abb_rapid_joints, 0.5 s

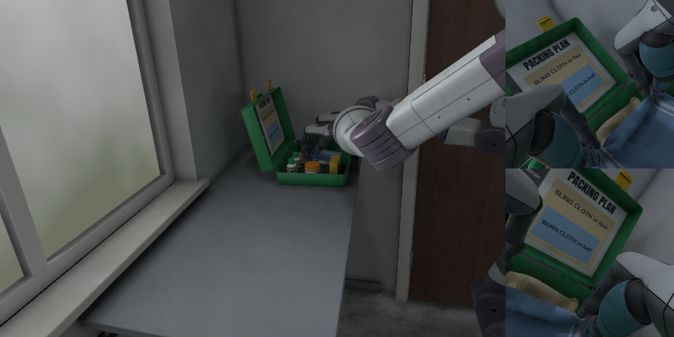R joints 7 20 21 99 25 -41 -5, 643 -553 62, 42 -10 -90, 88 -21 43, 0, tips 20 48 154, 31 62 155, 6 60 154. L joints 60 -6 -89 72 -9 -56 78, 654 -397 61, 38 -17 -91, -82 38 -42, 0, tips 23 -46 154, 30 -63 155, 8 -60 154. Torso joints 558. Base. Camera 377 979 560, 33 -87 -36, -94 -32 -9
T_ROB_R: MoveAbsJ [7.0,20.3,21.1,98.7,24.8,-40.9,-4.9], vmax, fine, tool0;
T_ROB_R: g_MoveTo 0.0;
T_ROB_R: Set_thumb [20.4,47.9,153.6];
T_ROB_R: Set_index [31.2,61.7,154.7];
T_ROB_R: Set_middle [6.3,59.9,154.4];
T_ROB_L: MoveAbsJ [60.1,-5.7,-89.0,72.0,-9.3,-56.0,78.5], vmax, fine, tool0;
T_ROB_L: g_MoveTo 0.0;
T_ROB_L: Set_thumb [22.6,-46.5,153.9];
T_ROB_L: Set_index [30.5,-63.1,155.1];
T_ROB_L: Set_middle [8.4,-59.8,153.8];
Set_torso [557.8];
Set_base [0.0,0.0,0.0];

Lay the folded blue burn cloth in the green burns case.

T_ROB_R: MoveAbsJ [7.6,20.3,20.8,97.8,24.8,-40.5,-5.0], vmax, fine, tool0;
T_ROB_R: g_MoveTo 0.1;
T_ROB_R: Set_thumb [26.2,85.6,136.0];
T_ROB_R: Set_index [28.2,37.2,142.9];
T_ROB_R: Set_middle [6.6,48.8,148.3];
T_ROB_L: MoveAbsJ [60.0,-6.0,-88.9,70.9,-9.4,-55.3,78.5], vmax, fine, tool0;
T_ROB_L: Set_thumb [26.3,-84.6,135.8];
T_ROB_L: Set_index [28.0,-36.8,142.0];
T_ROB_L: Set_middle [7.3,-49.8,148.1];
